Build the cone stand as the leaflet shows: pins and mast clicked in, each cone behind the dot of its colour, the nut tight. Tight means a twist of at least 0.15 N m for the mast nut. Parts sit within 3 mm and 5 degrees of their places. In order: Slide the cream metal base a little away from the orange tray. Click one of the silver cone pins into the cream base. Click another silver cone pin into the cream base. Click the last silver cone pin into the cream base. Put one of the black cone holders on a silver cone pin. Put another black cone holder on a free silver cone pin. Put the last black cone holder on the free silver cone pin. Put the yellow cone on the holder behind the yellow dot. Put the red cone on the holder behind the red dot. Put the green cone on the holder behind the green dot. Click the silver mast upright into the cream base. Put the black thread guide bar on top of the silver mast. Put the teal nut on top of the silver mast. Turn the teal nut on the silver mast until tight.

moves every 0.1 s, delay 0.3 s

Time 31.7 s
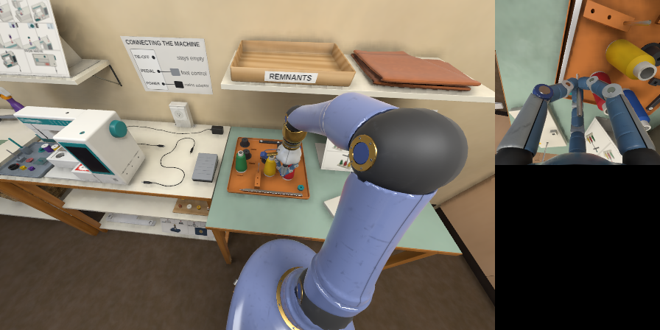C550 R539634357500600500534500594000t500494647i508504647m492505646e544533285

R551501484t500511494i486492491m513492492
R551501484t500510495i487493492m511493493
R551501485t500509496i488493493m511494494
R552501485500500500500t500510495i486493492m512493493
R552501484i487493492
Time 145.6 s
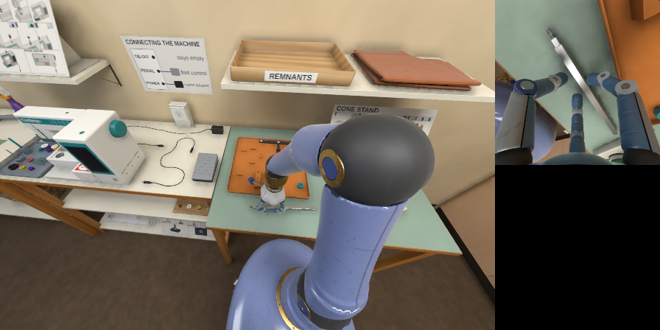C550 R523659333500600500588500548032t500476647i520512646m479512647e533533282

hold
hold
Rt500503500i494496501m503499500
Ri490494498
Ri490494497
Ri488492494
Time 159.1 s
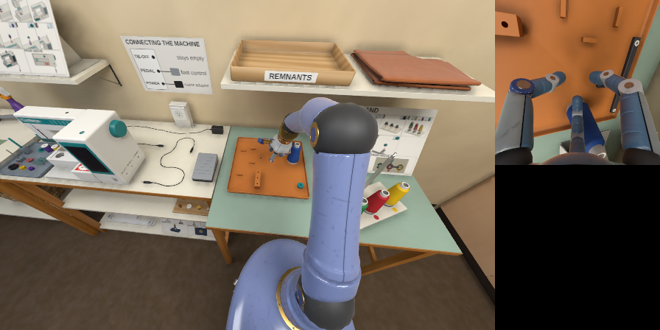C550 R532648397490595530548478585040t500472647i524514647m476514646e539544307

R516505528490486495500
R518501526490487496500
R516498520491489497500
R512497514493491498500
R508498508496494499500
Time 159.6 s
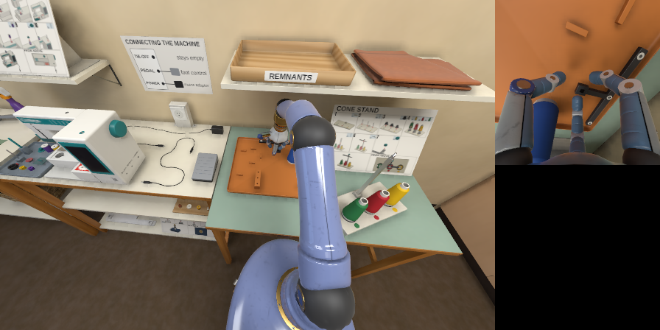C550 R536653411498599511521490597040t500472647i524514647m476514646e537563326

R505501504498496500500
hold
hold
hold
R501508499500501500500
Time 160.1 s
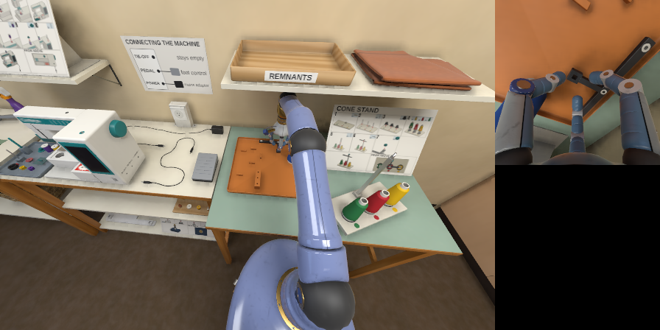C550 R541653416500600500509500600040t500472647i524514647m476514646e540579335

R501515498499502500500
R501517498
R500513499
R500507500
hold
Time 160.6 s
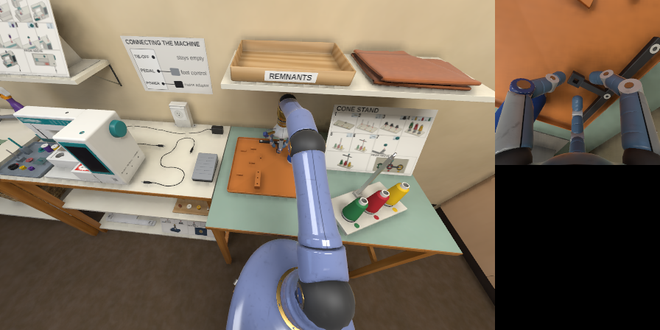C550 R541657416500600499510501599040t500472647i524514647m476514646e540580336

hold
Rt500503500i498499500m502499500
Rt500505500i496498500m504498500
Rt500505500
Rt500505500i496498500m504498500
Rt500505500i496498500m504498500
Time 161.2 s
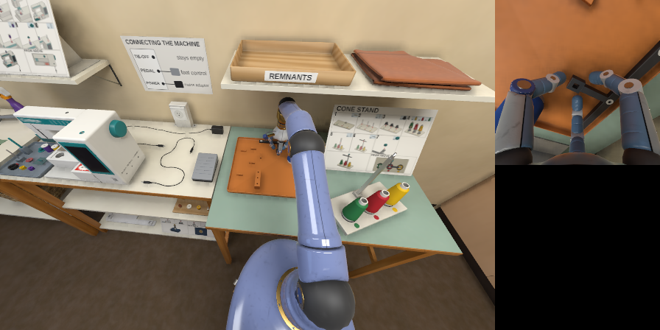C550 R541660416500600500511500599038t500474647i523513646m476513646e540581336

Rt500505500i496498500m504498500
Rt500505500i496498500m504498500
Rt500505500i496498500m504498500
Rt500504498i496497498m504498498
Rt500509495i487492493m513493493
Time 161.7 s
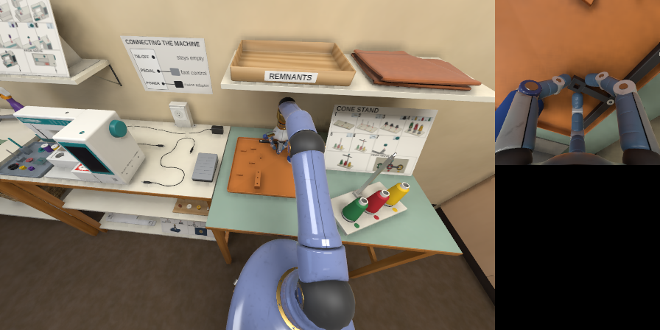C550 R541659416500600500511500599025t500481647i518511647m482511646e540581336

Rt500515491i479488487m521488487
Rt500516491i478488486m522488486
Ri478489487m521488487
Rt500511494i478492488m521491488
Rt500509496m521494489
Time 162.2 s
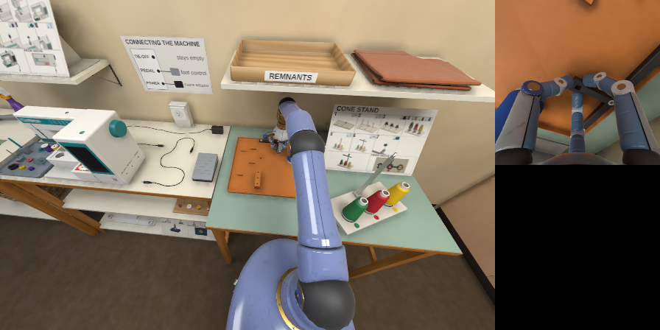C550 R541660416500600500511500599019t500485645i516508646m484509645e540581336

Rt500506497i478495488m522495489
Ri477496488
Rm523496488
Rm524496488
Rt500506497i476496487m524496487
hold
Rt500505497i476497487
Rt500505498m524497488
R500499500t500504498
R500497499i476498488
R500495499i476498487
R500491498t500503498
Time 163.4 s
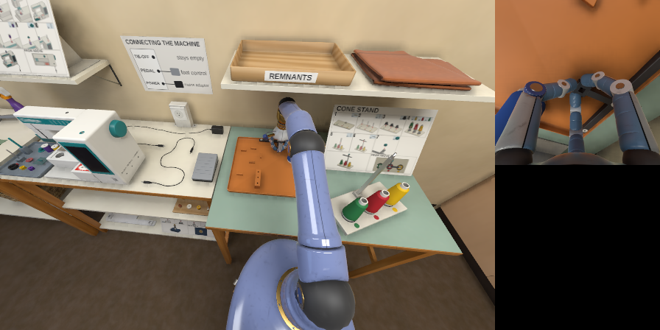C550 R541660416500600500510500599013t500491643i516505645m484506644e540581336

R500489497t500502499i475497487m524497487
R500492498m525497487
Ri475497487m525498487
R500499500t500501500
hold
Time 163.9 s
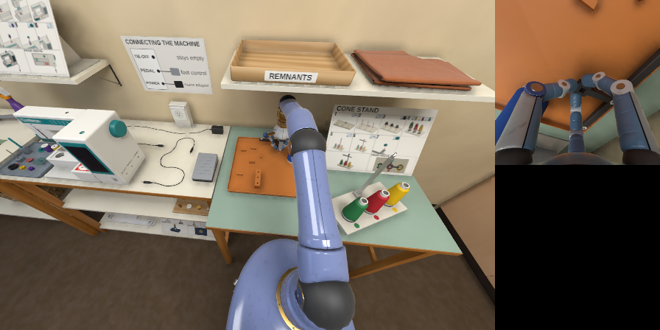C550 R541656415500600500511500599013t500491642i516506645m484506645e540579335

R499499498i474498486
R493498492t500501500
R485495484t500499500m526498487
R481493478
R481493477
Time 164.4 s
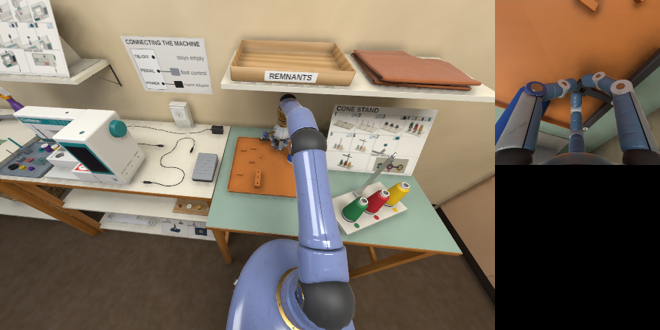C550 R541656414500600500511500599013t500491643i516506645m484507645e540578335

R485495481500500500500t500509494i480491488m520491488
R489496487
R494498494t500508495
R498499498i479492488
Rt500507497m521493489
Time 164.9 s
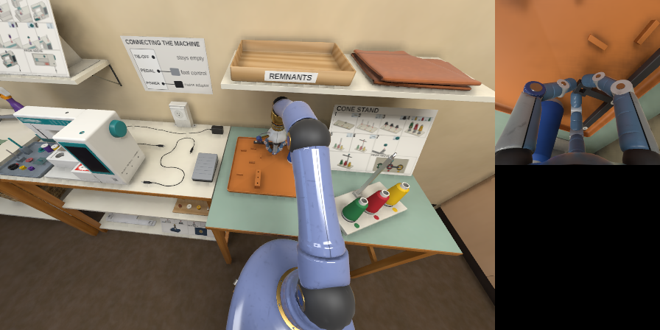C550 R533653405500600500511500599013t500491643i516506645m484507645e536565328

Ri479493488
R500499500500499500500
R501499497500496500500
R503499494500492500500t500507496
R504498492500488500500i478493488
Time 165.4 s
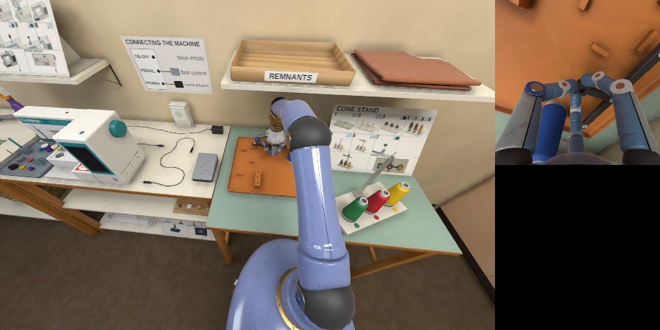C550 R531653403500600500511500599012t500492642i516505645m484506645e535564326

R504498491500487500500
R504498492500488500500i478494488m522494488
R504500493500491500500
R502504496500494500500
R501509497500497500500
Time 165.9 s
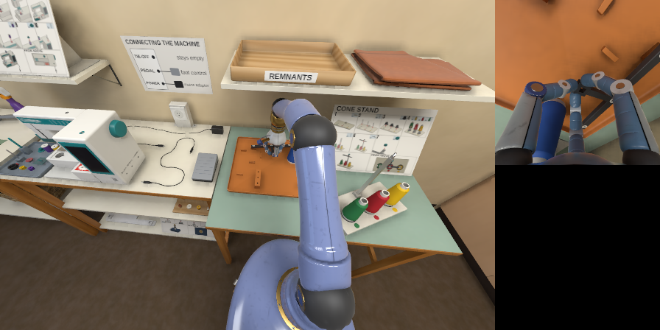C550 R533652400500600500495500600012t500492642i516505645m484506645e537561324

R500512499
R500513499
R500511500
R500508500
R500504500i477495488m522494488
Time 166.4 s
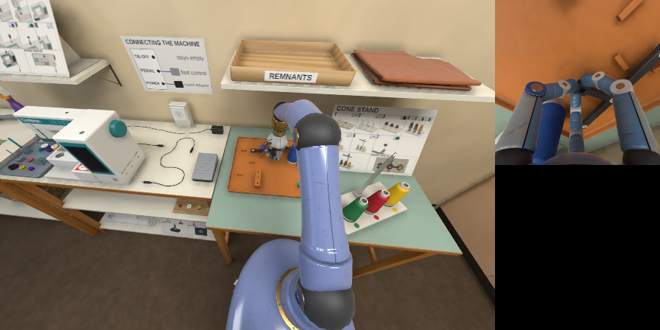C550 R534655398500600500485500599012t500492642i516505645m484506645e538560324

hold
R500500500500499500500
hold
Rm523495488
Rt500505497i483494491m517494492
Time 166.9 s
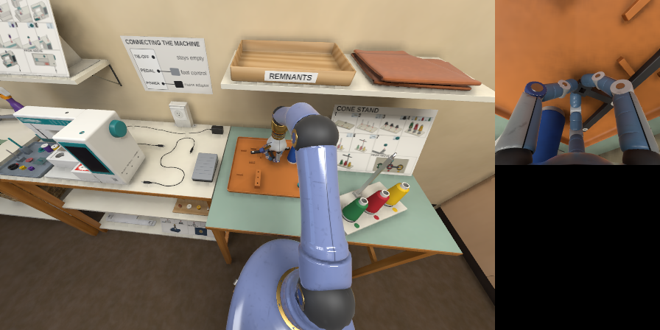C550 R534659398500600500485500599012t500492642i516506645m484506645e538561325

Rt500502499i494498498m506499498
R500500500500501500500t500499500i500501500m499500500
Rt500499500i501501500m499501500
R500500500500501500500t500498500i501501500m499501500
Rt500498500i501501500m499501500
R500498500t500492501i505504500m496504500
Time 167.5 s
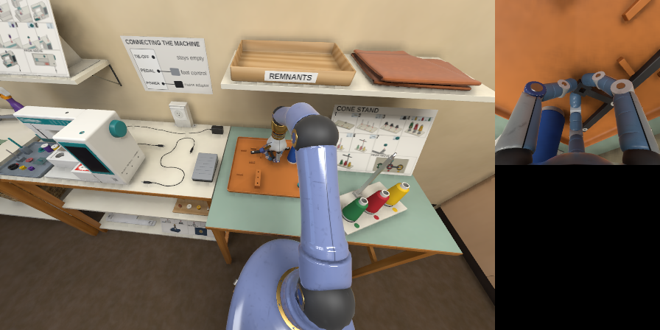C550 R534659398500600500485500599015t500491643i517506645m482506645e538562325

R500490499500498500500t500487502i508507500m493507500
R500482499501494500500t500487503i506506501m494506501
R501484498502489499500t500490502i503504501m497504501
R501490498503484498500t500494502
R500494499504477497500
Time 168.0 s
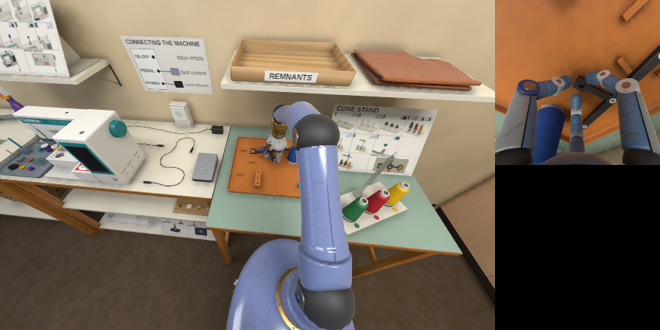C550 R534656398500600500483500599031t500480644i523511645m477511645e538561324

R499496502504472497500
R498498507503470496500
R497499514502469496500
R496501525498468498500
R495502533495470500500
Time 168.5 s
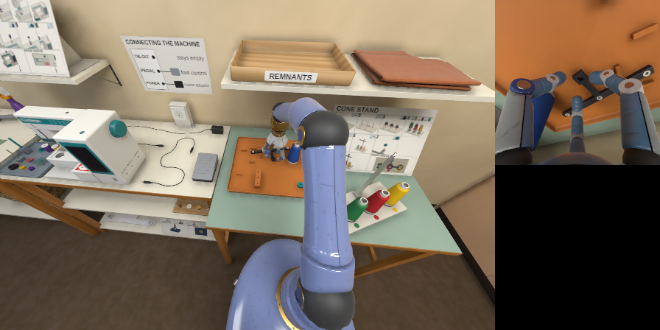C550 R534652398503600507447496585040t500473647i524514646m475514646e539556320

R496500531494475502500
R497497523495480503500
R499498514497486502500
R500502507499492501500
R499502502499496501500
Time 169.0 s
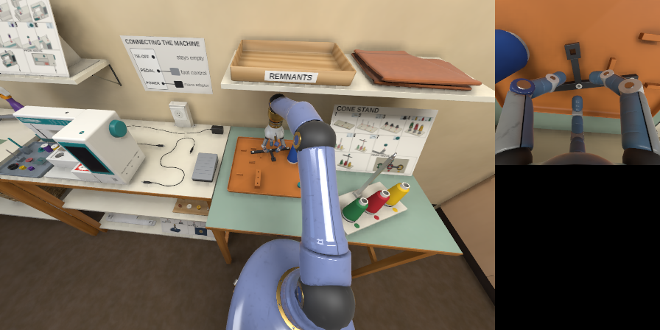C550 R532652411501600502411500546040t500472647i524514646m475514646e541569330

hold
hold
hold
R501508500
R501517499
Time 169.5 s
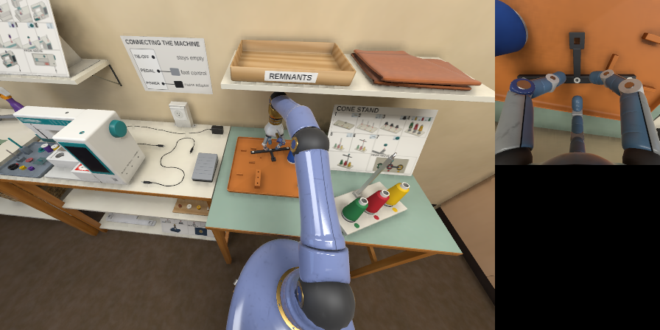C550 R531652414499600500407500536040t500472647i524514646m475514646e542577335

R501519499
R500514499
R500507500
hold
hold
